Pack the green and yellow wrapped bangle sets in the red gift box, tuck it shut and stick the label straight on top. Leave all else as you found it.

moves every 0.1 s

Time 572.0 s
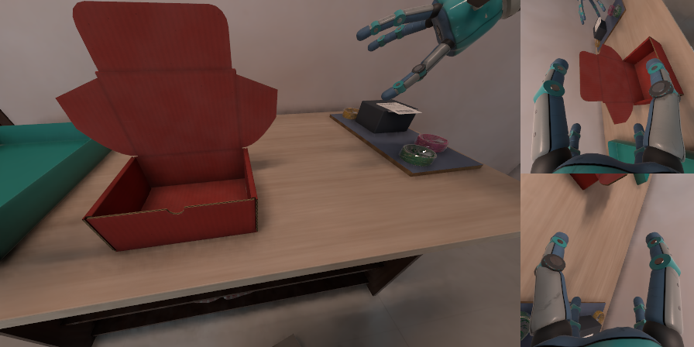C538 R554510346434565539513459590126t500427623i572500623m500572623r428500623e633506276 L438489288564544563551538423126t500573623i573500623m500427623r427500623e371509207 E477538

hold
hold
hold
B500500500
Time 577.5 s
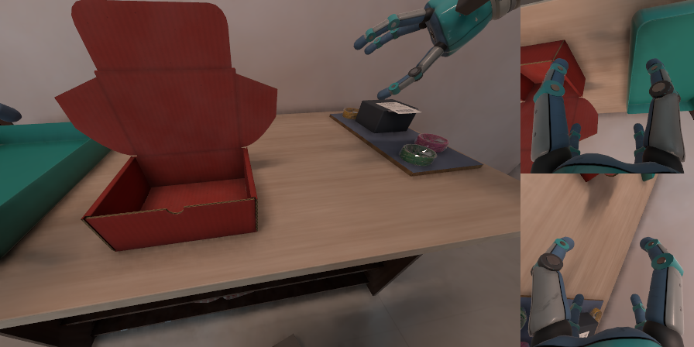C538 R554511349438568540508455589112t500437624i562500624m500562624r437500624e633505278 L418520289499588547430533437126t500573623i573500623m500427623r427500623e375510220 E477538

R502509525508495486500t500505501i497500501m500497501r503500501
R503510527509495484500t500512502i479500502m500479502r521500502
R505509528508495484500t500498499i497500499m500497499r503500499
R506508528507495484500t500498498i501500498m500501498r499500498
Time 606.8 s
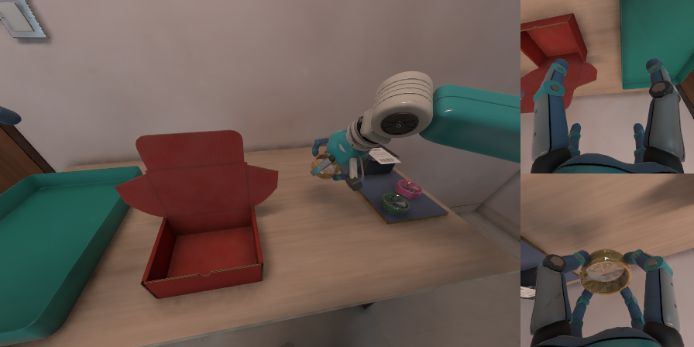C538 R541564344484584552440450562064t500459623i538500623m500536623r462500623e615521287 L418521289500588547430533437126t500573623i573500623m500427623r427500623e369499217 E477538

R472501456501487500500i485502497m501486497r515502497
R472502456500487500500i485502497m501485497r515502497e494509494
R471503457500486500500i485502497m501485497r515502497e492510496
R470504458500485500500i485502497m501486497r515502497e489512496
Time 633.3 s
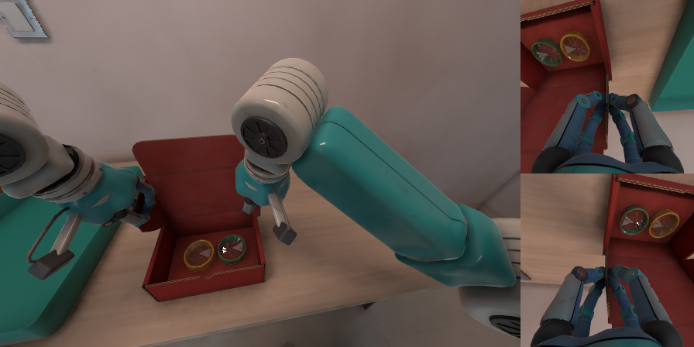C538 R497562314490591540414472542003t500491622i508500622m500508622r492500622e564546271 L445561306498591542431529434003t500508623i508500623m500492623r492500623e397526232 E477538

R494502493505517503500 L510504495506483499500
R495505491508515504500t500508496i491499495r512499493 L509506493508485499500
R496507490511512504500 L509508491511488500500
R499509488514508504500 L507511489515492501500
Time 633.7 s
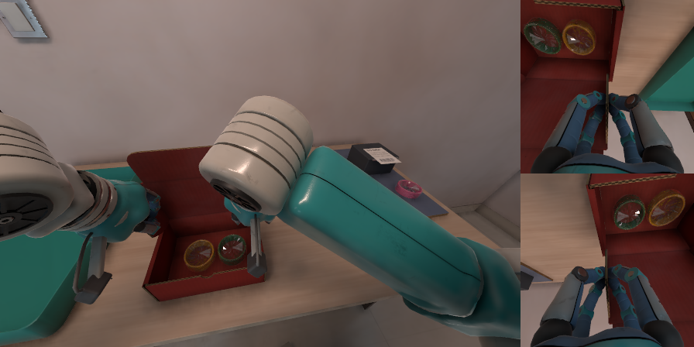C538 R495564310495584554426460554003t500491622i508500622m500508622r492500622e562547264 L448563304489584554446541426003t500508623i508500623m500492623r492500623e403532227 E477538

R501511488517504504500 L505513488517497502500
R502513488518501503500 L503515487517499502500
R502514488518500502500 L502516488518500503500
R502515489517499502500 L501517489518501504500
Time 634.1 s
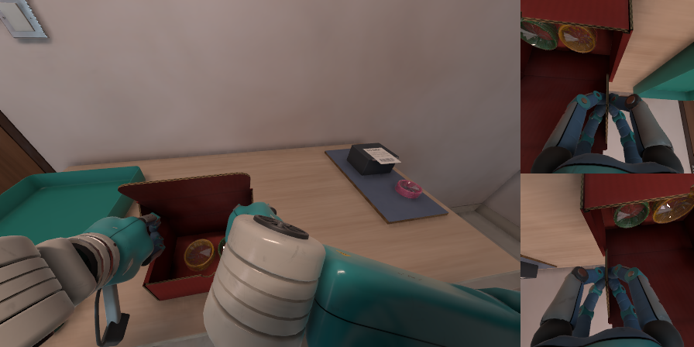C538 R496570305492566575429444542003t500491622i508500622m500508622r492500622e569549258 L449568299485566574446557438003t500508623i508500623m500492623r492500623e403538213 E477538

R502516491517498502500 L501518490517502504500
R503515492517497501500 L500518491517504505500i489501494r511501494e500505475
R503514493517496499500 L499517493516505507500i489501494r511501494e499503480
R503511495513495498500 L498514495511505507500i489501494r511501494
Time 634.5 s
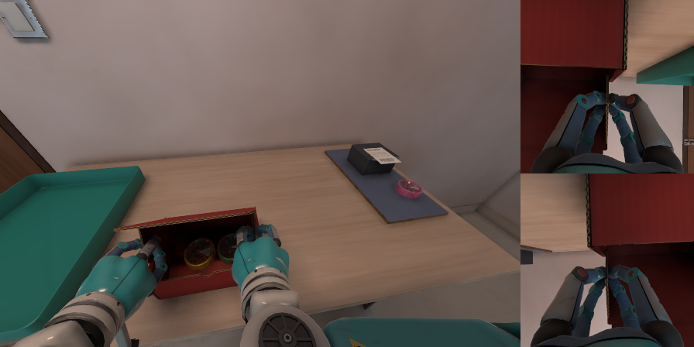C538 R497576302488545588427436523003t500491622i508500622m500508622r492500622e575549256 L449574296485545588438565456003t500508623i508500623m500492623r492500623e403540202 E477538

R503507498508496498500 L498510496507505506500i489501494r511501494
R502503499504498498500 Li489501494r511501494
Lt500490494i488501493r511501494
Li488501493r511501494
Li489501493r511501494
Li489501494r511501494
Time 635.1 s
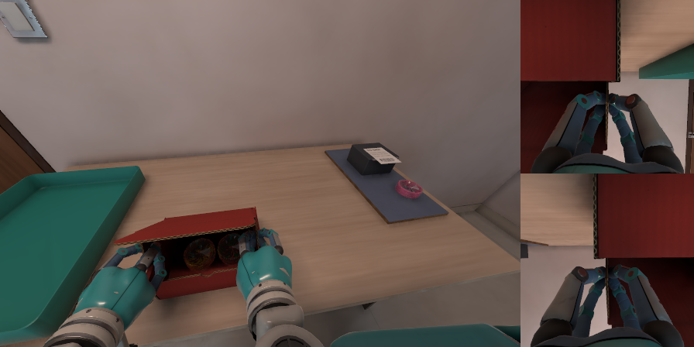C538 R498578302486541590425436517003t500491622i508500622m500508622r492500622e577549256 L449576295487541590434565461003t500508623i508500623m500492623r492500623e402540200 E477538

Li489501494r511501494
R499499500 Li488501494r511501494
R499499501 Li488501494r511501494
Li488501493r511501494
Ri491499495r512499493 Li488501493r511502494
Ri491499495r512499493 Li488502493r511502494
Ri491499495r512499493 Li489502493r511502494
Rt500504498i495499498m500494497r506499497 Li489502493r511502494
Rt500499500i499500500m500499500r501500500 Li489502493r511502494
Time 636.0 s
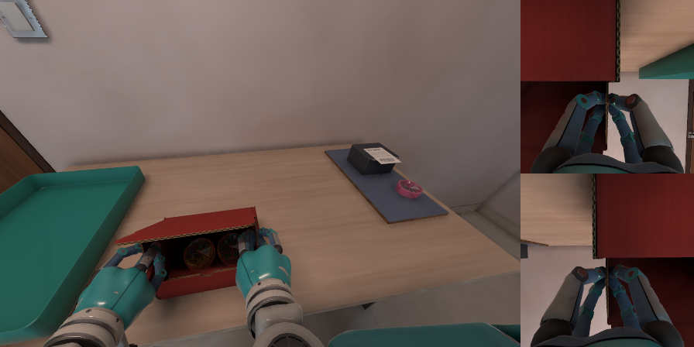C538 R498578302486541590425436517005t500491623i509500623m500509623r491500623e577549256 L449576295487541590434565461003t500508623i508500623m500492623r492500623e402540200 E477538

Rt500498500i501500500m500501500r499500500 Li488502494r511502494
Rt500497500i503500500m500503500r497500500 Li488502494r511502494
Rt500497499i504500499m500504499r496500499 Li488502494r511502494
Rt500495500i506500500m500506500r494500500 Li488502493r511502494
Rt500495500m500506500r494500500 Li488502493r511502494
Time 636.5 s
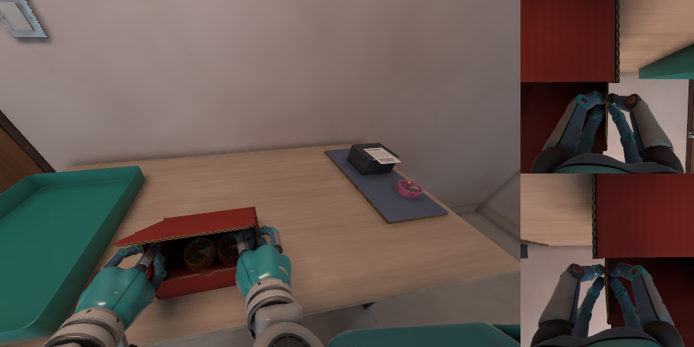C538 R498578302486541590425436517014t500485623i513500622m500513622r486500623e577549256 L449576295487541590434565461003t500508623i508500623m500492623r492500623e402540200 E477538

Ri504500501 Li488502493r511502494
R501496495 Li488502493r511502494
R503491485i502500501m500501501 Li488502493r511502494
R505487478500499500500 Li488502493r511502494
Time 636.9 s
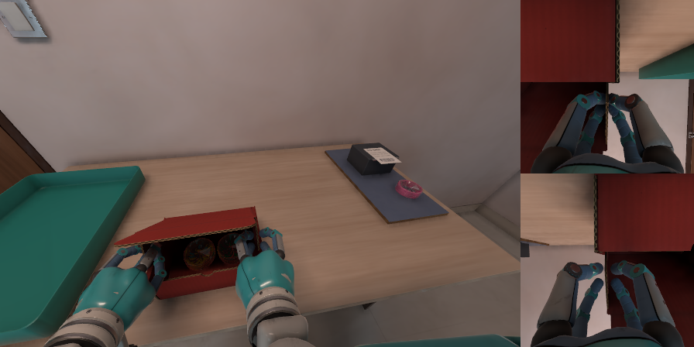C538 R498575298486541590425436517020t500483623i516500623m500517623r483500623e577549255 L449576295487541590434565461003t500508623i508500623m500492623r492500623e402540200 E477538

R508486478501498500500 Li488502493r511502494
R516488486502495498500t500495500i505500500m500505500r496500500 Li488502493r511502494
R528489498504489496500i505500500e541490514 Li488502493r511502494
R535490506504484496500t500492501i509500500m500509500r492500501e554483526 Li488502493r511502494
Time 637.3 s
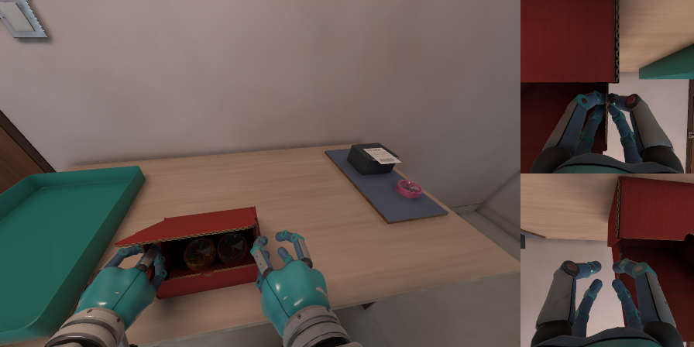C538 R507571294476538589421439505028t500479623i520500623m500520623r480500623e588547255 L449576295487541590434564461003t500508623i508500623m500492623r492500623e402540200 E477538

R535490510504483495500r493500500e555476529 Li488502493r511502494
R529491512505483495500t500493500i508500500m500508500r492500500e548473529 Li488502493m499513492r511502494
R522491514505483495500t500493500i508500500m500508500r492500500e540471531 Li488502493m499513492r511502494
R514491515505483495500t500494500i507500500r493500500 L500500500i488502493m499513492r511502494
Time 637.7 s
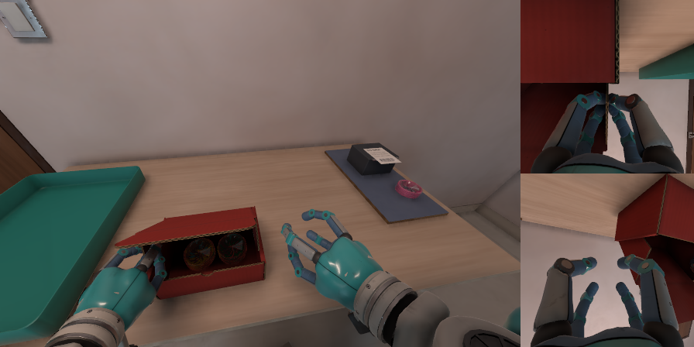C538 R518567299456536583418446481046t500470623i529500623m500529623r471500623e609535268 L449576295487541590434564461003t500508623i508500623m500492623r492500623e402540200 E477538

R507491517505483495500t500492500i509500500m500509500r491500500 Li488502493m499513493r511502494
R501491519505483495500 Li488502493r511502494
R496491520505483495500t500491500i509500500m500510500r490500500 Li488502493m499513493r511502494
R492492521504483495500t500495500i506500500m500506500r494500500 Li488502493m499513492r511502494
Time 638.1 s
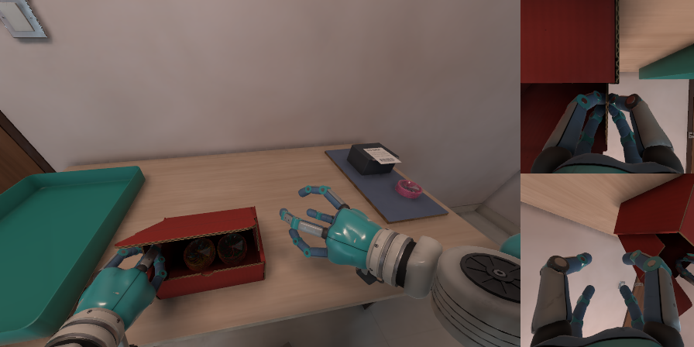C538 R517564307439534571423454456063t500461623i538500623m500538623r462500623e617524281 L449576295487541590434564461003t500508623i508500623m500492623r492500623e402540200 E477538

R489492522504483495500t500490500i510500500m500510500r490500500 Li488502493m499513492r511502494
R488491522505483495500t500494500i506500500m500506500r494500500e499474532 Li488502493m499513492r511502494
R488491522505482495500t500490500i511500500m500511500r489500500 Li488502493m499512493r511502494
R488492522504482495500t500495500i506500500m500506500r494500500 Li488502493m499512493r511502494
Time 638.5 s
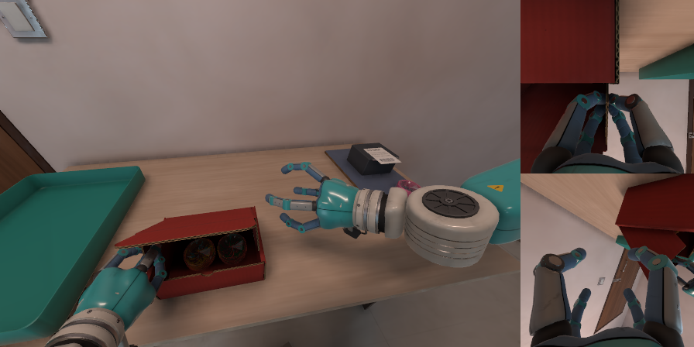C538 R512560317425535556434463434082t500452623i547500624m500548624r452500623e617512294 L449576295487541590434564461003t500508623i508500623m500492623r492500623e402540200 E477538

R487492522504483495500t500490500i511500500m500511500r489500500 Li488502493m499513493r511502494
R487491521505483495500t500494500i506500500m500506500r494500500 Li488502493m499513493r511502494
R487491521505483495500t500489500i511500500m500511500r489500500 Li488502493m499512493r511502494
R487493521504483495500t500494500i506500500m500506500r494500500 Li488502493m499513493r511502494
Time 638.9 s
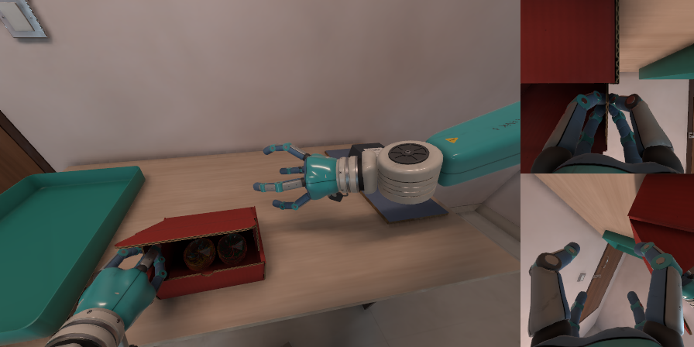C538 R506557326416538538451472417102t500442624i557500624m500558624r442500624e615502304 L449576295487541590434564461003t500508623i508500623m500492623r492500623e402540200 E477538

R485493520505483494500t500489500i511500500m500511500r489500500 Li488502493m499513493r511502494
R482494517505483494500t500496499i505500499m500504499r496500499 Li488502493m499513493r511502494
R479496513504483495500t500490499i511500499m500511499r489500499 Li488502493m499513493r511502494
R477499510504483495500t500496500i505500500m500504500r495500500 Li488502493m499513493r511502494
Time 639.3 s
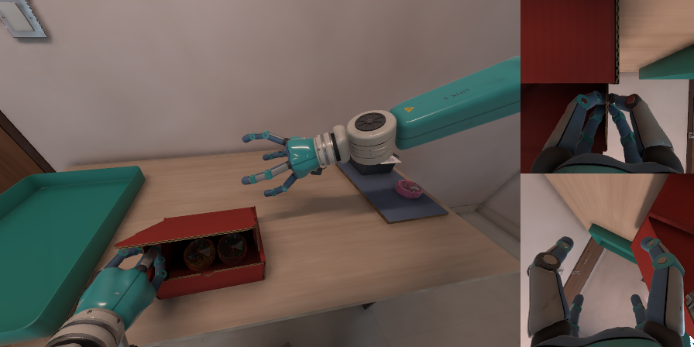C538 R498556333412543518472481406122t500432623i568500623m500568623r433500623e608496312 L449576295487541590434564461003t500508623i508500623m500492623r492500623e402540200 E477538

R474502507505483495500t500493500i508500500m500508500r492500500 Li488502493m499513493r511502494
R469504503505483495500 Li488502493m499512493r511502494
R466506498505483495500 Li488502493m499513493r511502494
R463508496505483495500 Li488502493m499513493r511502494
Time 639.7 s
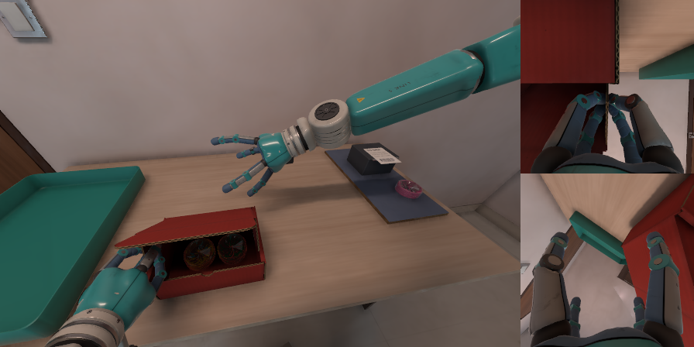C538 R484558333413549498496490401126t500427623i573500623m500573623r427500623e594496320 L449576295487541590434564461003t500508623i508500623m500492623r492500623e402540199 E477538

R463509496504483494500 Li488502493m499513493r511502494
R464509495504483495500i499500500e457508507 Li488502493m499512493r511502494
R466510494504484495500e459511502 Li488502493m499512493r511502494
R475511492504489496500 Li488502493m499513493r511502494
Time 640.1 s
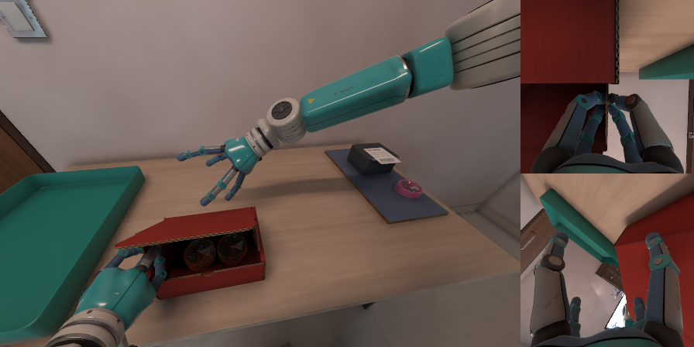C538 R468563331420556481520495402126t500427623i572500623m500573623r427500623e575499323 L449576295487541590434564461003t500508623i508500623m500492623r492500623e402540199 E477538

R487510491502494498500 Li488502493m499512493r511502494
R497511490 Li488502493m499512493r511502494
R501511490 Li488502493m499512493r511502494
R501508492 Li488502493m499512493r511502494
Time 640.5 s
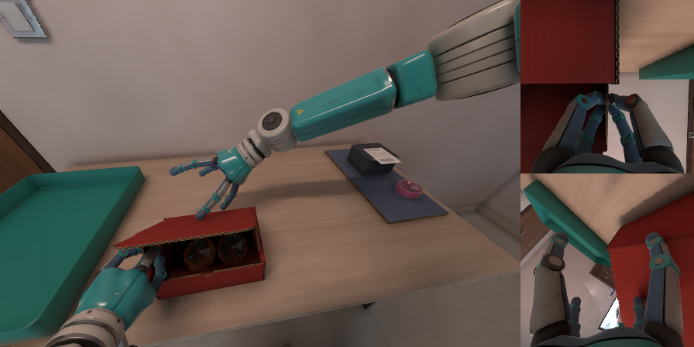C538 R467568327421557479523495403126t500427623i572500623m500573623r427500623e570503322 L449577295487541590434564461003t500508623i508500623m500492623r492500623e402540199 E477538

R501503496 Li488502493m499512493r511502494
Li488502493m499512493r511502494
R501501498501500500500 L500498500501500500500i488502493m499512493r511502494
Rm500500499 Li488502493m499512493r511502494
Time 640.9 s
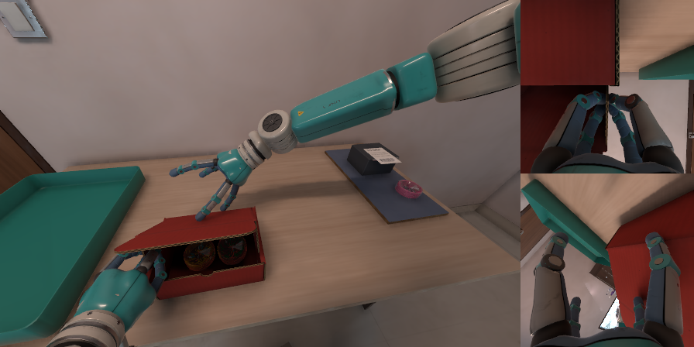C538 R467568326421557478523495403126t500427623i572500623m500572624r427500623e570503321 L449577295487541590434564461003t500508623i508500623m500492623r492500623e402540199 E477538

Li488502493m499512493r511503494
R501500499 Li488503493m499512493r511503494
R502500502501499500500 Li488503493m499512493r511503494
R502499503m500501500 Lt500495498i494501497m499506497r506501498
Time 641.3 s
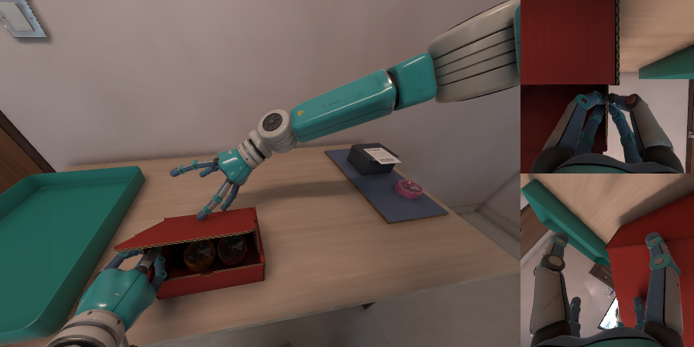C538 R467569327421557478524495403126t500427623i572500623m500572623r427500623e570503321 L449577295487540591434565462003t500508623i508500623m500492623r492500623e402540199 E477538

Lt500501500i500500501m500501500r501500500
Rm500502500 L500499500t500502500i501500500m500499500r499500500
R501499499 Lt500503499i503500499m500498499r497500499
Lt500503499i504500499m500496499r496500499
Rm500502499 Lt500507500i508500500m500492500r492500500
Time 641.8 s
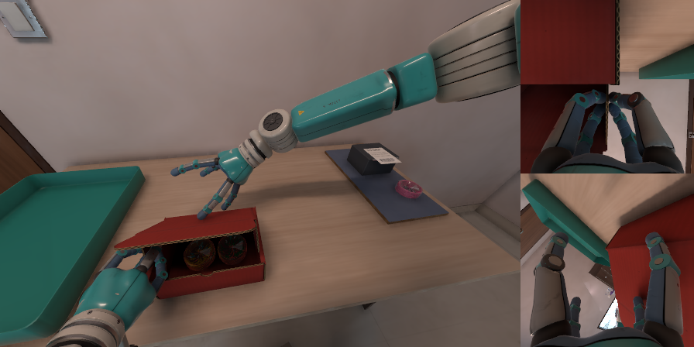C538 R467568327421557478524496403126t500427623i572500623m500572624r427500623e571503321 L449577295487541590434564461009t500511623i511500623m500489623r489500622e402540199 E477538

Lt500507500i508500500m500491500r492500500
Lt500505500i505500500m500494500r495500500
Rm500503499 Lt500502500m500498500
Lr499500501
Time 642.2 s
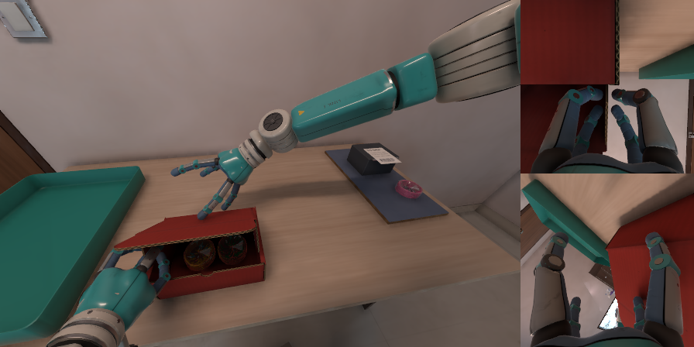C538 R467569327421557478524495403126t500427623i572500623m500572623r427500623e571503321 L449577295487540590434565461023t500518623i518500623m500482623r483500622e402540199 E477538

L501497497
Rm500502499 L502495492
L502493485
L503490480
